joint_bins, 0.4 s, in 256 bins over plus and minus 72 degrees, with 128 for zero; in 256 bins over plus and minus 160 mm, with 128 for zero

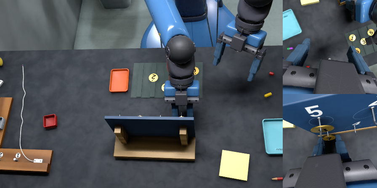R joints -18 39 50 -16 -55 27, 755 -44 902, 59 -4 -81, -6 -100 0, 29. L joints -7 23 97 10 -93 -25, 643 106 999, 42 -23 -87, -56 -83 -5, 94. Torso joints 722. Camera 1127 -4 1883, -43 -15 -89, -1 99 -16

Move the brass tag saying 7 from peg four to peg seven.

126 119 132 109 150 144 56 128 128 128 128 128 128 255 128
